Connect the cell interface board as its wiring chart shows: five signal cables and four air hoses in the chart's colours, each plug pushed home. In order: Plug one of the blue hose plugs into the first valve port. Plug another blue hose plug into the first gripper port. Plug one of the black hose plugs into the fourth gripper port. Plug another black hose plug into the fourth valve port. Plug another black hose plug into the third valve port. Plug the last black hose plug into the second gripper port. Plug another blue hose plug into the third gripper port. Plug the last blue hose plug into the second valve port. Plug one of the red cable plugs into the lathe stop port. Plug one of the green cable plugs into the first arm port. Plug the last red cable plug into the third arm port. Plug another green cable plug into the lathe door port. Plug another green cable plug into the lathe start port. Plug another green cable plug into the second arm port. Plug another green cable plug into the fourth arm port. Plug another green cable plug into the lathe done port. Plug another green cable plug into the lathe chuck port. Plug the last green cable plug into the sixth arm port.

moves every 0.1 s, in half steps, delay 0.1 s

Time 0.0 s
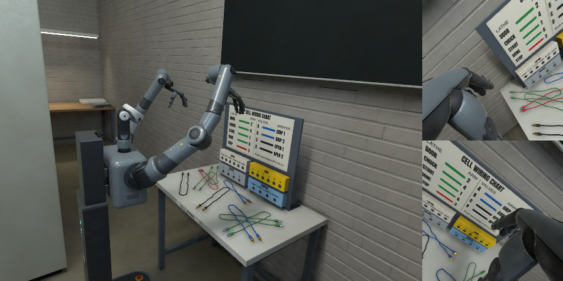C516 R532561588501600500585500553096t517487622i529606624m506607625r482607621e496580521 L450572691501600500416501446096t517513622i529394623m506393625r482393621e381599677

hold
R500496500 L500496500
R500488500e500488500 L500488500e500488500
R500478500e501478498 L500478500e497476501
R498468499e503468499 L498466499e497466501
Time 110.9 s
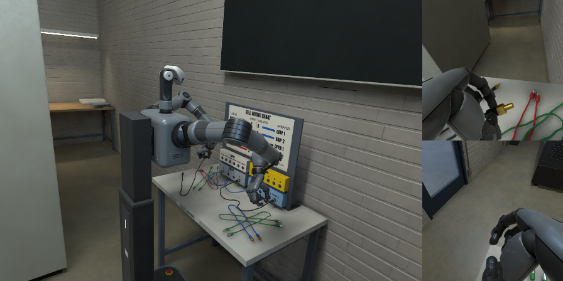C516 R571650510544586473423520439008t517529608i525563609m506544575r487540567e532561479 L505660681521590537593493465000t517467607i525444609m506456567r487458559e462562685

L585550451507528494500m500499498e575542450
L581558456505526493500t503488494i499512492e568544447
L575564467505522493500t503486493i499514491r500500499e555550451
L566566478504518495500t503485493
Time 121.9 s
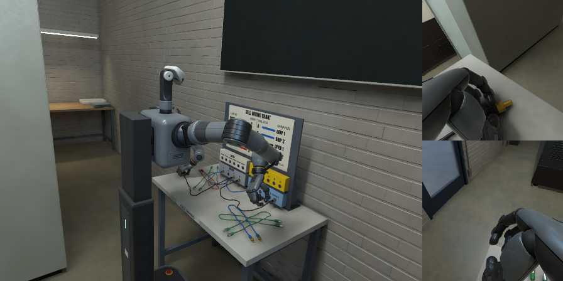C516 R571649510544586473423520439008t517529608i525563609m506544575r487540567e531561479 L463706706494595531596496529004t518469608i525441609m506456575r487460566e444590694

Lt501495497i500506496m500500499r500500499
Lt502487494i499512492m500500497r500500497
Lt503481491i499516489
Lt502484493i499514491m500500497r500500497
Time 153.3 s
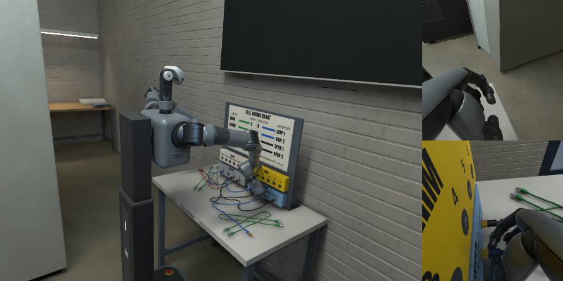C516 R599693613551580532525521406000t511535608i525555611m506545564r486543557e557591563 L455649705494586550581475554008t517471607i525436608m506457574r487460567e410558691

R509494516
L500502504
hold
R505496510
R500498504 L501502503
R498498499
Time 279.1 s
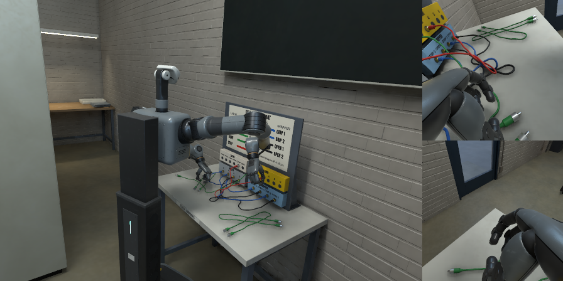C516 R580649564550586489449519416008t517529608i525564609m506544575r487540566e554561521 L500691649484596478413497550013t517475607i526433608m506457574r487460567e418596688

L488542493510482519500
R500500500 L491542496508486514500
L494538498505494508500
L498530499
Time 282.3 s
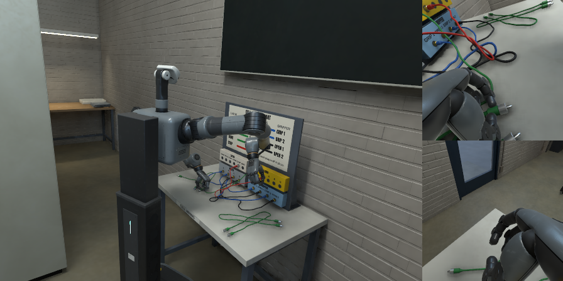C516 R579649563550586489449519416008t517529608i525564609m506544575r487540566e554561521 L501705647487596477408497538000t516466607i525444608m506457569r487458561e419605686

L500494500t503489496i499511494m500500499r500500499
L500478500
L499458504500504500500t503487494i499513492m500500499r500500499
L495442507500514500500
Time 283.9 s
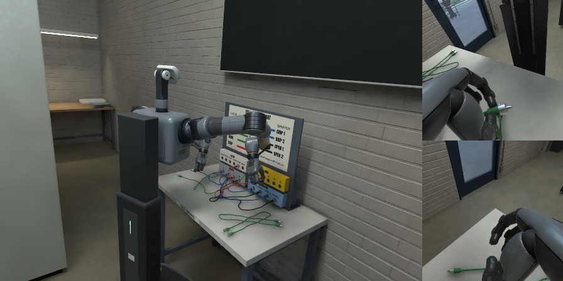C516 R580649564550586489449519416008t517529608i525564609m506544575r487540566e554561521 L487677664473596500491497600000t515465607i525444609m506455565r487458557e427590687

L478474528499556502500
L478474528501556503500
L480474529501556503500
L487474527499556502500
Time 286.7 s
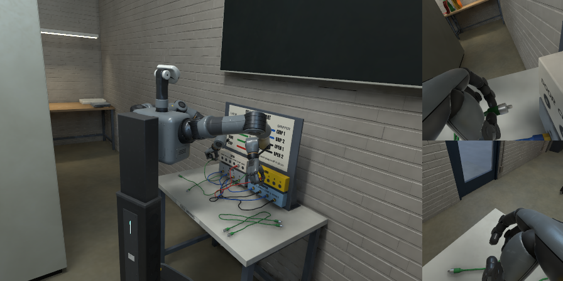C516 R580649564550586489449519416008t517529608i525564609m506544575r487540566e554561521 L517668697520596522579498439000t516465607i525444610m506455564r486457556e455575671

Lt504492497i499510493
hold
L506500507500502500500
L518502515499504502500
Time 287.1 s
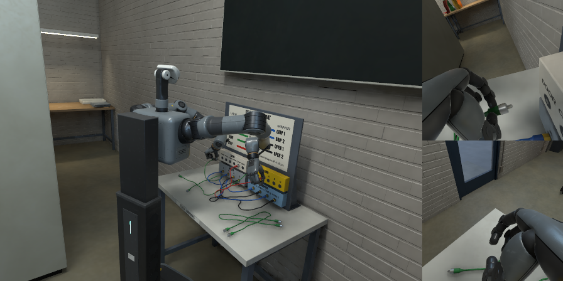C516 R580649564550586489449519416008t517529608i525564609m506544575r487540566e554561521 L517668697520595522579497439000t517466608i525444609m506455563r486457556e455575671

L527502519499506504500
L528502522497506503500
L528502522497506503500t503489495i499512492m500500501
L528502522499506502500
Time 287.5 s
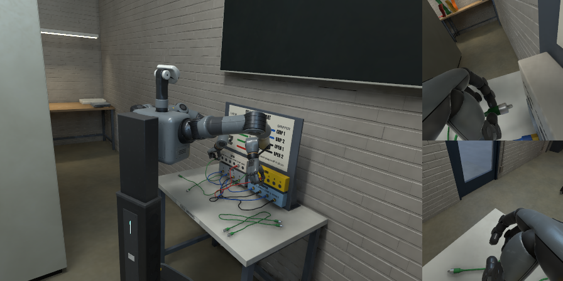C516 R580649564550586489449519416008t517529608i525564609m506544575r487540566e554561521 L523669702519596519577498436000t517466608i525444609m506455563r486457556e457579668

L525502518499504502500i499513491
L522500515t504486494i499514490
L515498510501498496500t504485493i499515489
L509498505507494488500t505484492i499517488
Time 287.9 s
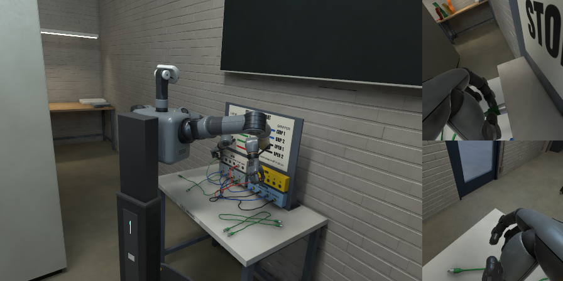C516 R579649564550586489449519416008t517529608i525564609m506544575r487540566e554561521 L528669705517597518575499434000t517466608i525444609m506455564r486457556e461584664

L505496504509492482500t505482490i499518486
L503494503509490482500t506481490i499519485
L504492501507490481500
L504492501508490479500
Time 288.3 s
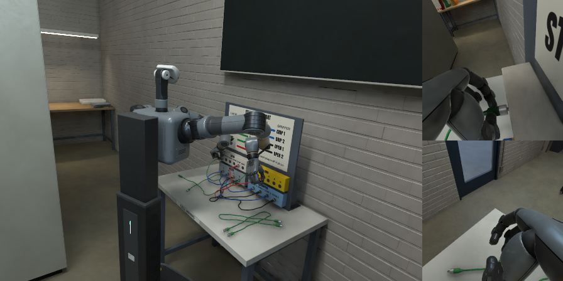C516 R579649564550586489449519416008t517529608i525564609m506544575r487540566e554561521 L528669706527593525579493439000t515465608i525444609m506455564r486457556e460583666

L503490503508490484500
L503490503505494491500
hold
hold
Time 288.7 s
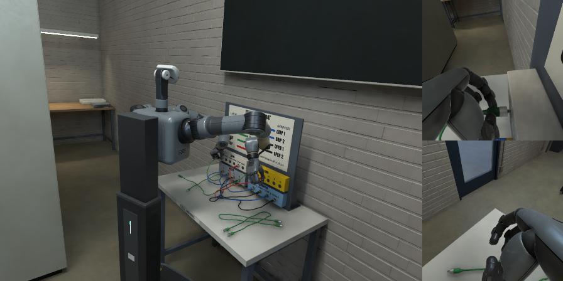C516 R579649564550586489449519416008t517529608i525564609m506544575r487540566e554561521 L528668706533590530581489443000t514465608i525444609m506455564r486457556e459581667

L507496505
L512496509
L515496510
L517496511
L518496509
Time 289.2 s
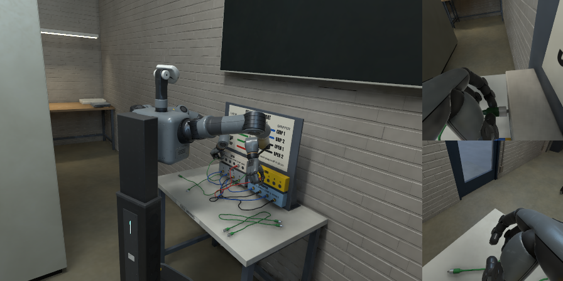C516 R579649563550586489449519416008t517529608i525564609m506544575r487540566e554561521 L529668706533590530582489443000t514465608i525444609m506455564r486457556e459582666

L516496508
hold
hold
hold
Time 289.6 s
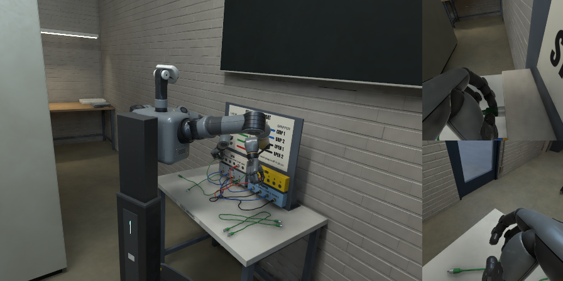C516 R579649563550586489449519416008t517529608i525564609m506544575r487540566e554561521 L530668707533590530582489443000t513464607i525444610m506455564r486457556e460583665

L507496503t510482489
L504496501
L500496500
L496496499
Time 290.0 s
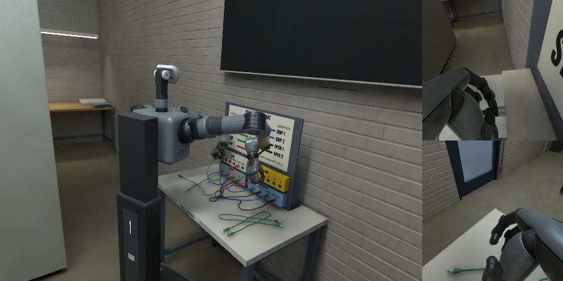C516 R579649564550586489449519416008t517529608i525564609m506544575r487540566e554561521 L530669707533589530581489443000t513464608i525444610m506455564r486457556e460582666

hold
hold
L496496499t508486492i499515489
Lt503495498i500506497
Lt500501500i500499500
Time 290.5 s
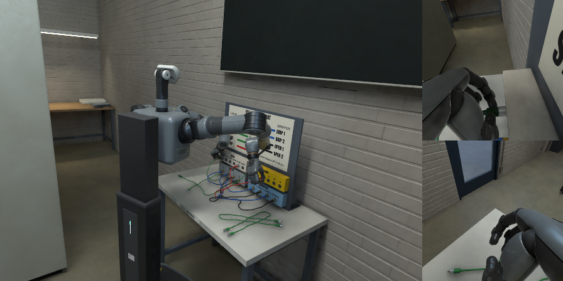C516 R580649564550586489449519416008t517529608i525564609m506544575r487540566e554561521 L530669707534589530581488443000t514465608i525444609m506455564r486457556e459581667

Lt500501500
R497498501 Lt500502500i500498500
R499500502 Lt500502500i500497500
Lt501506500i501493500m500500502r500501502
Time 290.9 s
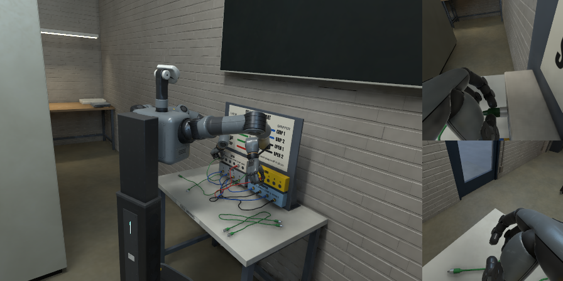C516 R579649564550586489449519416008t517529608i525564609m506544575r487540566e554560521 L529668707534589530581489443002t514467608i525442610m506455564r486457556e459581667

Lt502505500m500501505r500502506
R499498497 L503500499t502502499i500497499m500502507r500503506
R499498497 Lt502500500m500501507r500502506
Lm500500506r500501505
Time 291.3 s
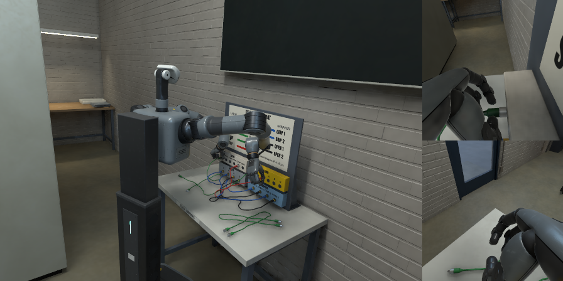C516 R579649564550586489449519416008t517529608i525564609m506544575r487540566e554561521 L530668707534589530581489443008t516471608i525437609m506457570r487460562e459581667

Lt501500500
hold
L499496502m500500501r500500501
L498492499
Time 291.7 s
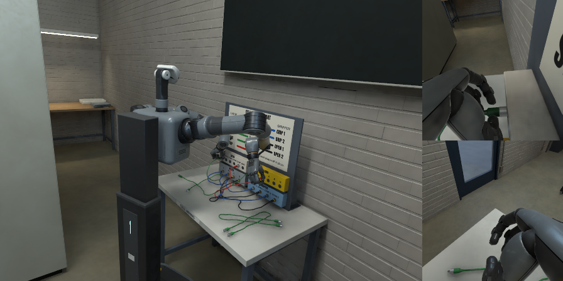C516 R580649564550586489449519416008t517529608i525564609m506544575r487540566e554561521 L530668707534589530581489443008t517471608i525437609m506456574r487460566e459581667

L495484496
L488474491
L478460485
L466450476
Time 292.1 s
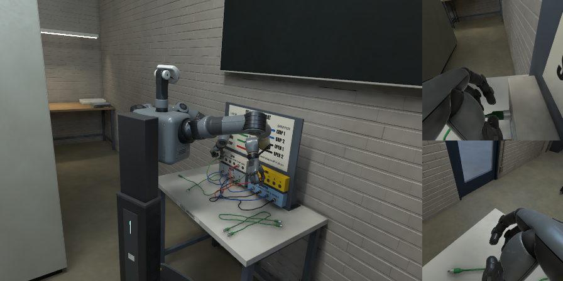C516 R580649564550586489449519416008t517529608i525564609m506544575r487540566e554561521 L528664705534589530581489443008t517471608i525437609m506456575r487460566e458577668

L448450463
L434454453
L439462457
L453470467
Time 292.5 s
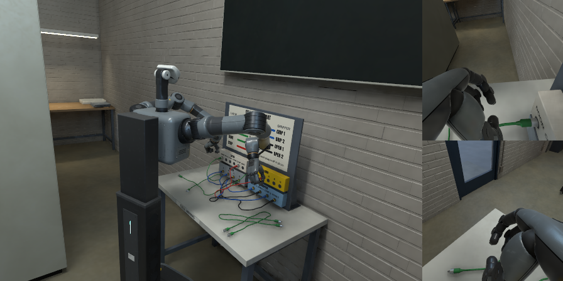C516 R579649563550586489449519416008t517529608i525564609m506544575r487540566e554561521 L516653697535589530581488443008t517471608i525437609m506456575r487460566e450563673

L472484483
hold
L500502500
hold
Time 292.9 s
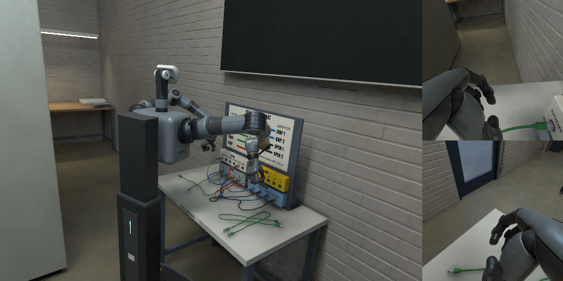C516 R579649563550586489449519416008t517529608i525564609m506544575r487540566e554561521 L512650694534589530581488443008t517471608i525437609m506456575r487460566e446557675

hold
hold
B500500495
B500500481
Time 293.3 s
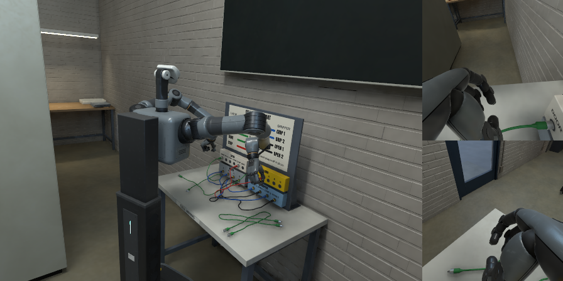C516 R579649563550586489449519416008t517529608i525564609m506544575r487540566e554561521 L512650694534589530581489443008t517471608i525437609m506456575r487460566e446557675

R501500498 B500500462
L503498497 B500500448
B500500445
B500500455
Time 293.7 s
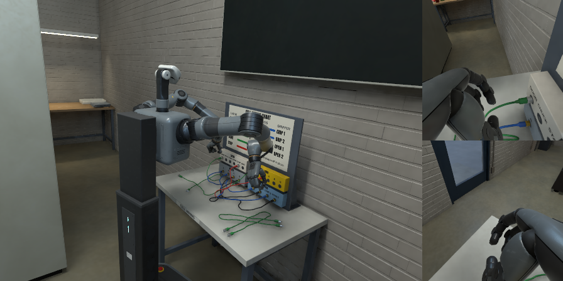C516 R578649547549586483440519422008t517529608i525564609m506544575r487540566e549561510 L526650684537589526574488434008t517471608i525437609m506456575r487460566e456557673

R498500499 B500500473
R496498505
R496496509 L495502509e499494497
hold
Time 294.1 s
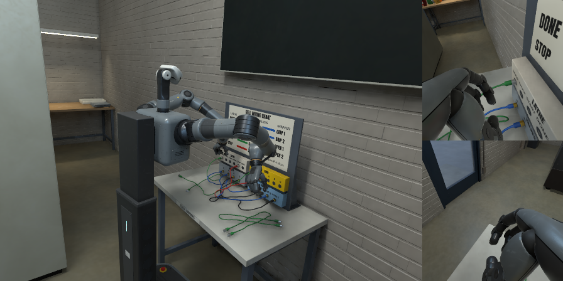C516 R576649536547586480434519427008t517529608i525564609m506544575r487540566e542561500 L534650677539589523569489429008t517471608i525437609m506456575r487460566e466557671

hold
R501502496
hold
hold
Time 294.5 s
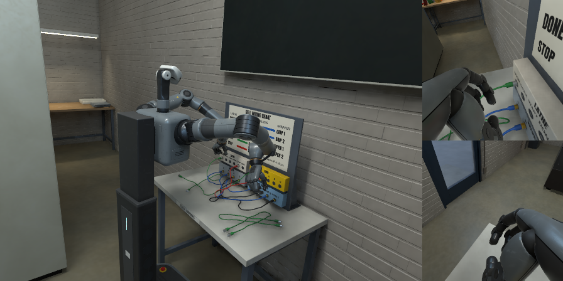C516 R576649538547586480435519427008t517529608i525564609m506544575r487540566e543561501 L533650678539589523569489429008t517471608i525437609m506456575r487460566e465557671

hold
L481500505499486502500t500503500i500497500
L459500506499472502500t500504500i500496500
L443500508497460501500
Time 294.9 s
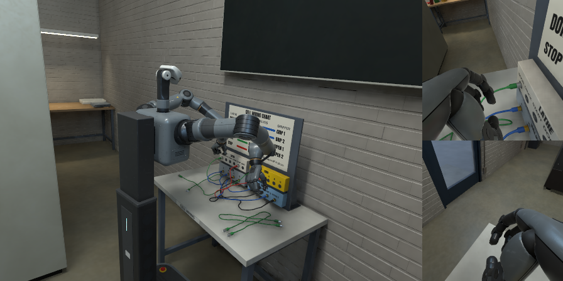C516 R576649538547586480435519427008t517529608i525564609m506544575r487540566e543561500 L530650679536590526574489434010t517472607i526435609m506456575r487460566e465557671

L432502510497452503500
L427504512496448505500
L426504514496448505500
L427508512496448505500
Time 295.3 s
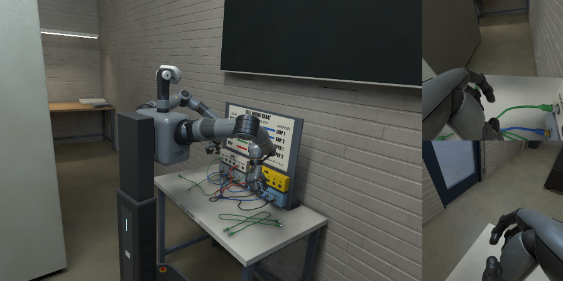C516 R576649538547586480435519427008t517529608i525564609m506544575r487540566e543561500 L515651681524591534593489465014t517475608i526433609m506456575r487460566e461558675

L425516512496446505500
L424524514496446505500
L426532514495448502500
L428538515495448502500
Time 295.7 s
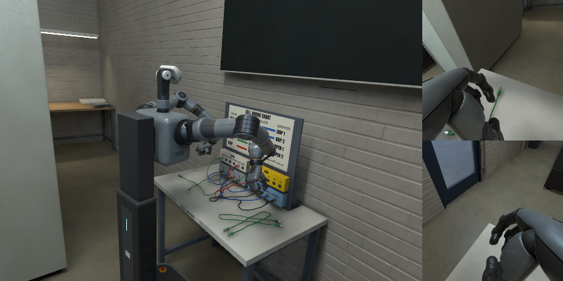C516 R576649537547586480435519427008t517529608i525564609m506544575r487540566e543561500 L498655684507592538600491504014t517475608i526433609m506456575r487460566e454561682

L426546514495448502500
L426554514495448502500
L426558514496448500500
L426562514496448500500e449534526
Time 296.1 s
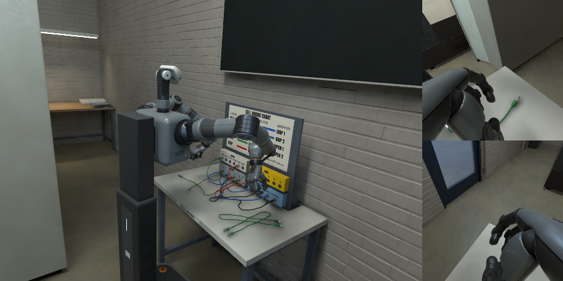C516 R576649538547586480435519427008t517529608i525564609m506544575r487540566e543561500 L482666687491594533590493543014t517475608i526433609m506456575r487460566e445568689

L428566515494450500500e451534522
L435572513494454500500
L444576511496462500500
L468570505498478499500
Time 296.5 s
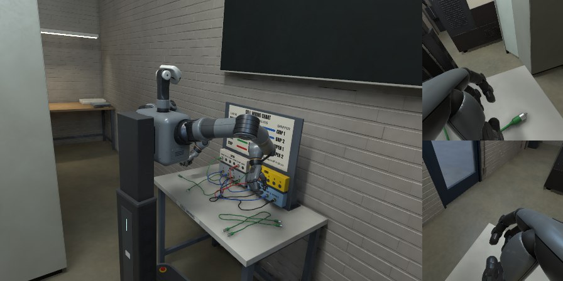C516 R576649538547586480435519427008t517529608i525564609m506544575r487540566e543561500 L467681690480595524569496572014t517475608i526433609m506456575r487460566e435577694

L491556501
L501532498
hold
hold
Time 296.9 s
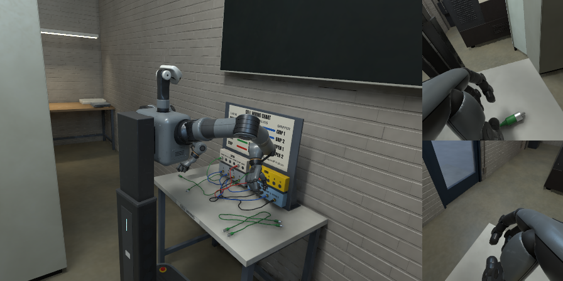C516 R576649538547586480435519427008t517529608i525564609m506544575r487540566e543561500 L464691691479595523564496577014t517475608i526433609m506456575r487460566e434585694

hold
hold
hold
L491524512
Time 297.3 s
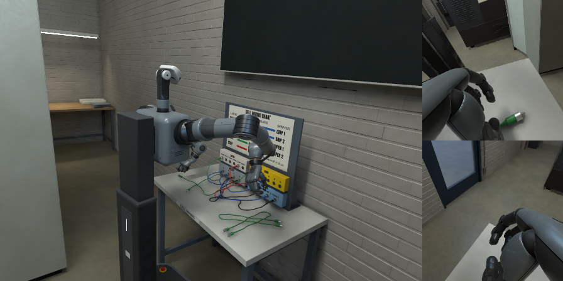C516 R576649538547586480435519427008t517529608i525564609m506544575r487540566e543561500 L464691691479595523564496577014t517475608i526433609m506456575r487460566e434585694

L482550519500498500500
L482556519
L489548513
L496540505
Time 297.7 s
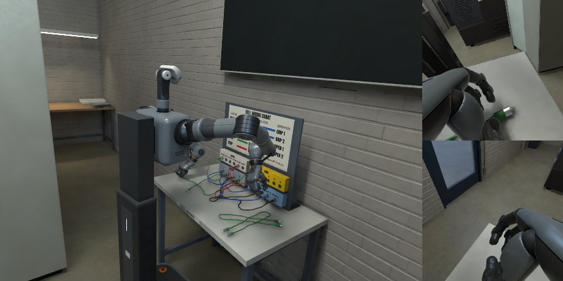C516 R576649538547586480435519427008t517529608i525564609m506544575r487540566e543561500 L461700694479595522563496577014t517475608i526433609m506456575r487460566e434591693

L497532501
L501518498
hold
hold
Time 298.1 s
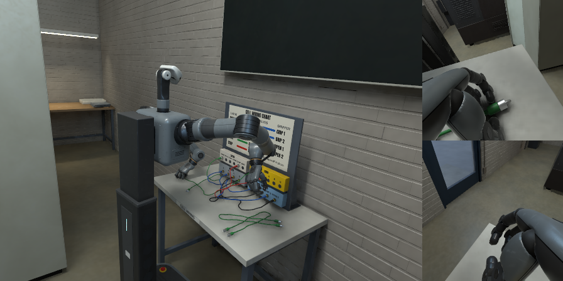C516 R576649537547586480435519427008t517529608i525564609m506544575r487540566e543561500 L461706695479595523563496577013t518474607i526433609m506456575r487460566e435596692

hold
L498502499t500496501i500505500
L496504499
L496506499i499505500
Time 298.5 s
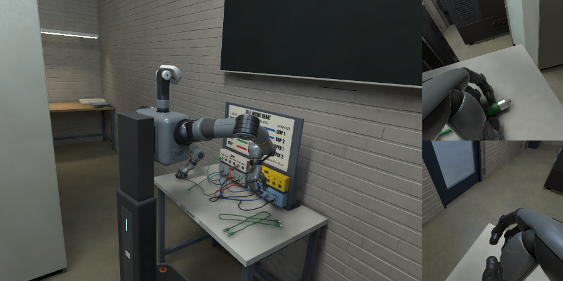C516 R576649538547586480435519427008t517529608i525564609m506544575r487540566e543561500 L461706695479595523563496577011t518473607i526435609m506456575r487460566e435596692

Lt499497500i499505500
L496508499i500505500
Lt499498501i500505500
L496506499t499497501i500505500
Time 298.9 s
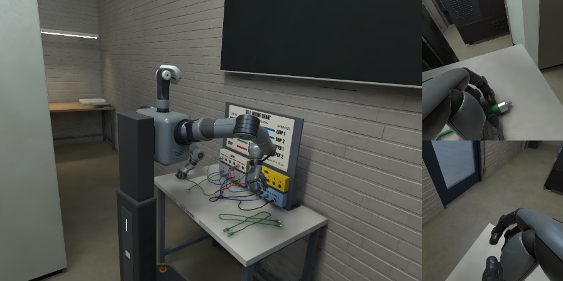C516 R576649537547586480435519427008t517529608i525564609m506544575r487540566e543561500 L461706695479595523563495577005t518470607i525442609m506456575r487460566e435596692

Lt500499500i500502499
Lt500491497i499508495m500500498r500499498
Lt501484493i499514490m500500497r500500497
Lt502483493i499515490m500500497r500500497
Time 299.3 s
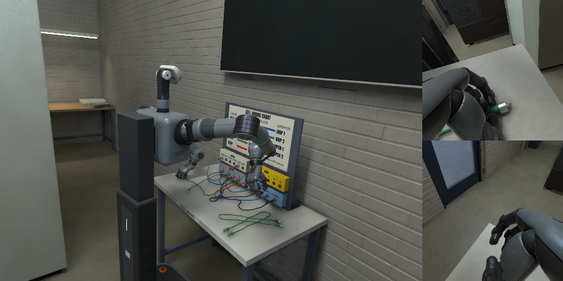C516 R576649537547586480435519427008t517529608i525564609m506544575r487540566e543561500 L461706695479595523563496577002t518469606i525444608m506456574r487460565e435596692

Lt502483494i499515491m500500497r500500497
Lt503486495i499513493m500500497r500500497
Lt502489497i499510496m500500497r500500497
Li499509496m500500497
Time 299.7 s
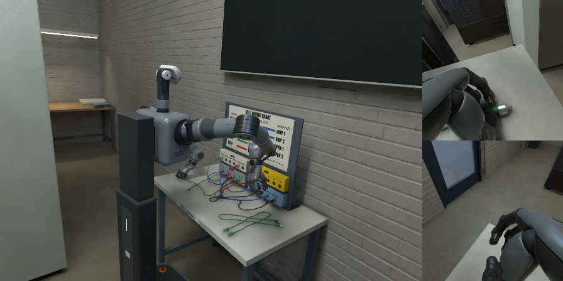C516 R576649537547586480435519427008t517529608i525564609m506544575r487540566e543561500 L461706695479595523563496577001t517468606i525445607m506456570r487460561e435596692

Lt502492498i499507497m500500497r500499498
Lt502495499i500504498m500500499r500499500
Lt502498500i500502500m500500501r500499501
L498504499
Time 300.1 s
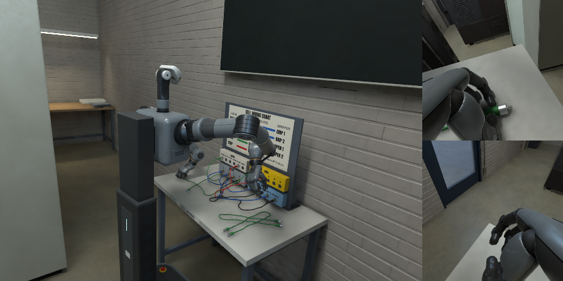C516 R576649537547586480435519427008t517529608i525564609m506544575r487540566e543561500 L461706695479595523563496577001t517468606i525445608m506456567r487459560e435596692

L498486499m500500503r500500502
L497464501r500501502
L499438502t501495499i500504498m500500502r500501502
L500422500t501494499i500505498
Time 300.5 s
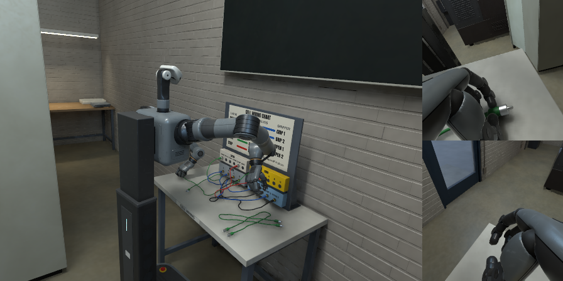C516 R576649538547586480435519427008t517529608i525564609m506544575r487540566e543561500 L461701695479595523564496577001t518468607i525445609m506456570r487459562e434593693

L503414499t501494498m500500499r500499499
L505414498499502502500t501493498i500507497m500500498
L512412496499508502500t501493497i499508496e489438502
L522410493499516502500t501492496r500500499e501436496
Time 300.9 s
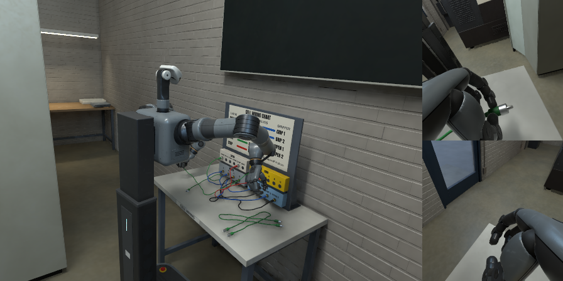C516 R576649538547586480435519427008t517529608i525564609m506544575r487540566e543561500 L461682694479595523565496576000t518468608i525445610m506456569r487459562e429580695

L537408488499526502500t501491496i499509495
L550408483499534502500i499509494
L562410479499542502500t502490496i499510494
L569414477499548502500t502489495i499510493
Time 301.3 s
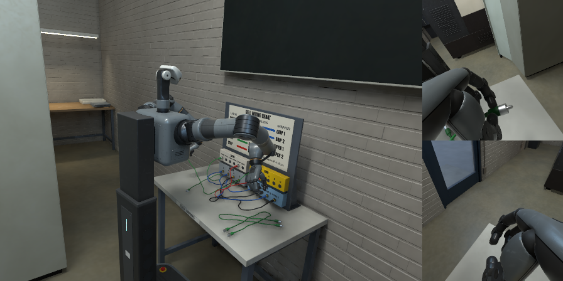C516 R576649538547586480435519427008t517529608i525564609m506544575r487540566e543561500 L470662691485595527580496560000t517467607i525445610m506456569r487459561e431567694

L571424476497552501500i499511493
L573434477500554500500t502488495m500500499r500500499
L574450475500554500500t502488494i499512492
L574466475499554502500t502489495i499511493m500500497r500499498
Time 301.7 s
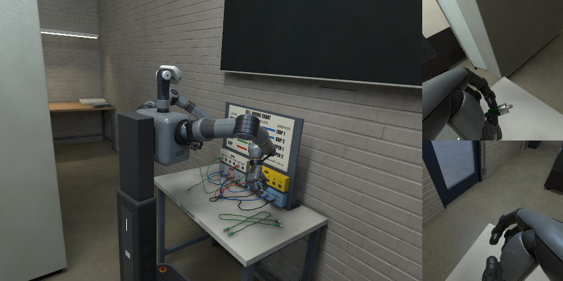C516 R576649538547586480435519427008t517529608i525564609m506544575r487540566e543561500 L486646686496595530597496524000t517467608i525445610m506456568r487459560e440558689

L574484475499554502500t502490496i499510494r500499498
L574500475500554500500m500500497r500499498
L573516477500554500500t502489495i499511493m500499498r500499498e554502465
L573528477500554500500t502487494i499513491e552506464
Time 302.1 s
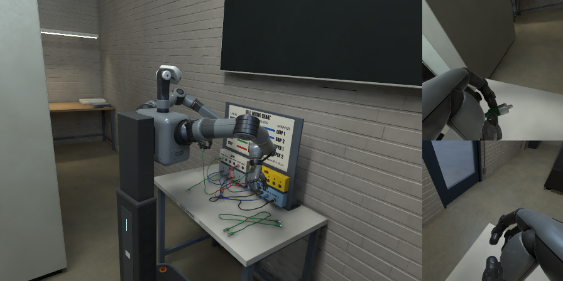C516 R576649538547586480435519427008t517529608i525564609m506544575r487540566e543561500 L503643680507595529599498483000t517467608i525445610m506456565r486457558e452556682

L573538477500552500500t503485493i499514490m500499499
L574546481499550497500t503484492i499516489
L570554491499542497500t503483491i499516488
L561558502499532497500i499517488
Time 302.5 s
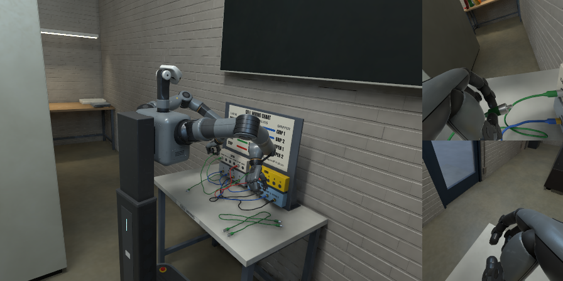C516 R576649537547586480435519427008t517529608i525564609m506544575r487540566e543561500 L520652676517596524585498447000t517467608i525445610m506455564r486457557e463560674

L548560514501518498500t504482490i499517487m500500501
L537558521501506498500i499518487
L527548519t504481490i499518486
L520536516
